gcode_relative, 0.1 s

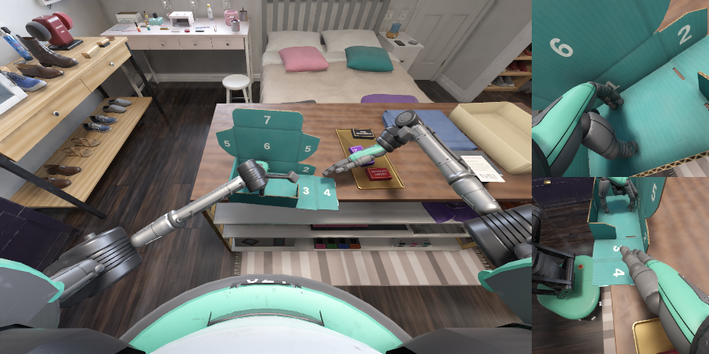R 416 -299 885, -62 3 -79, 39 88 -27, 29, tips 55 104 74, 27 144 97, 5 153 102, -17 146 97, -40 123 85. L 448 12 837, 0 0 -100, -100 4 0, 65, tips 16 -8 124, 23 -89 125, 6 -88 125, -10 -40 65, -21 -39 59. Base. Head 0 52. Camera 94 -1 1374, 58 0 -81, 0 -100 0

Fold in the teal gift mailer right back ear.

T1 G91 G1 X17.4 Y5.1 Z-2.3 A-0.6 B-1.1 C-1.3 S29.6
T2 G91 G1 X0.0 Y0.0 Z0.0 A0.0 B0.0 C0.0 S68.9
